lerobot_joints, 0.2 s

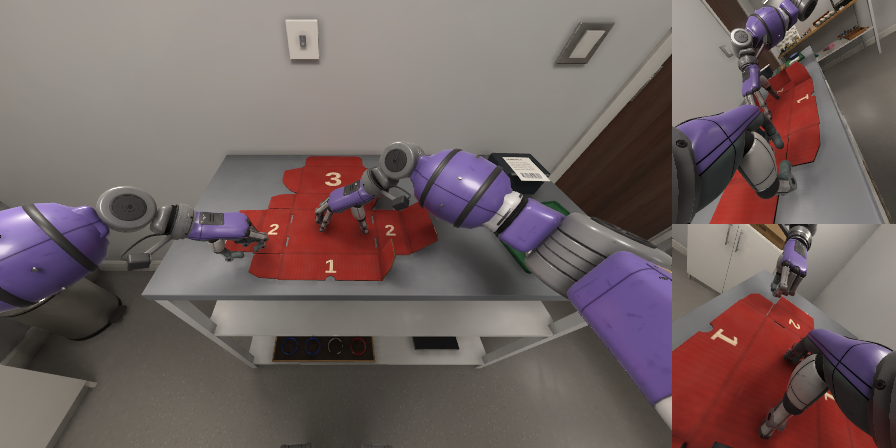R joints 92 28 -68 80 90 -63 -44, 550 -17 15, 1 2 -100, 10 99 3, 96, tips 15 -10 124, 20 100 126, 4 101 124, -13 103 121. L joints 71 67 -55 106 107 -48 -53, 467 192 23, 7 -20 -98, -32 92 -21, 11, tips 17 -29 106, 18 -65 108, 6 -44 74, -10 -40 66. Torso joints 385. Base. Head 0 48. Camera 177 0 443, 67 0 -74, 0 -100 0
{"right_j1.pos": 92.1, "right_j2.pos": 28.1, "right_j3.pos": -67.8, "right_j4.pos": 79.5, "right_j5.pos": 90.0, "right_j6.pos": -63.4, "right_j7.pos": -43.7, "right_grip.pos": 100, "right_thumb_x.pos": 14.8, "right_thumb_y.pos": -10.0, "right_thumb_z.pos": 123.7, "right_index_x.pos": 20.5, "right_index_y.pos": 100.5, "right_index_z.pos": 125.9, "right_middle_x.pos": 4.4, "right_middle_y.pos": 100.8, "right_middle_z.pos": 124.1, "right_ring_x.pos": -12.6, "right_ring_y.pos": 103.3, "right_ring_z.pos": 121.2, "left_j1.pos": 71.2, "left_j2.pos": 66.8, "left_j3.pos": -55.1, "left_j4.pos": 105.8, "left_j5.pos": 107.4, "left_j6.pos": -47.8, "left_j7.pos": -52.7, "left_grip.pos": 11, "left_thumb_x.pos": 17.4, "left_thumb_y.pos": -28.6, "left_thumb_z.pos": 106.4, "left_index_x.pos": 17.9, "left_index_y.pos": -65.4, "left_index_z.pos": 108.0, "left_middle_x.pos": 6.3, "left_middle_y.pos": -43.7, "left_middle_z.pos": 74.4, "left_ring_x.pos": -9.8, "left_ring_y.pos": -39.9, "left_ring_z.pos": 66.2, "t1.pos": 385.1, "forward.pos": 0.0, "left.pos": 0.0, "turn_left.pos": 0.0, "pan.pos": 0.0, "tilt.pos": 48.1}

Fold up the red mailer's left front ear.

{"right_j1.pos": 91.3, "right_j2.pos": 27.3, "right_j3.pos": -68.6, "right_j4.pos": 77.7, "right_j5.pos": 89.4, "right_j6.pos": -63.3, "right_j7.pos": -44.5, "right_grip.pos": 99, "right_thumb_x.pos": 15.0, "right_thumb_y.pos": -8.0, "right_thumb_z.pos": 124.7, "right_index_x.pos": 21.5, "right_index_y.pos": 102.6, "right_index_z.pos": 124.9, "right_middle_x.pos": 3.4, "right_middle_y.pos": 104.1, "right_middle_z.pos": 125.9, "right_ring_x.pos": -12.6, "right_ring_y.pos": 103.2, "right_ring_z.pos": 121.2, "left_j1.pos": 71.4, "left_j2.pos": 66.5, "left_j3.pos": -55.1, "left_j4.pos": 105.4, "left_j5.pos": 107.4, "left_j6.pos": -48.1, "left_j7.pos": -52.8, "left_grip.pos": 12, "left_thumb_x.pos": 17.3, "left_thumb_y.pos": -27.9, "left_thumb_z.pos": 105.9, "left_index_x.pos": 17.8, "left_index_y.pos": -65.5, "left_index_z.pos": 108.0, "left_middle_x.pos": 6.3, "left_middle_y.pos": -44.0, "left_middle_z.pos": 74.0, "left_ring_x.pos": -10.5, "left_ring_y.pos": -40.4, "left_ring_z.pos": 66.0, "t1.pos": 384.4, "forward.pos": 0.0, "left.pos": 0.1, "turn_left.pos": 0.0, "pan.pos": 0.0, "tilt.pos": 48.1}
